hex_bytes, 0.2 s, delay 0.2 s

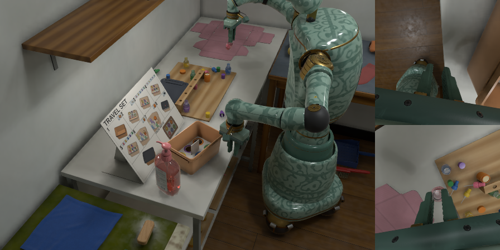R 218 919 1848, 0 100 -1, -54 -1 -84, 16. L 168 1055 1134, 1 100 0, -76 1 65, 18. Base. Camera 1898, -1 63 78, 100 2 0

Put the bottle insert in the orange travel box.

800800800800800800FFF8037FF804800800800D5788FA1A7FB
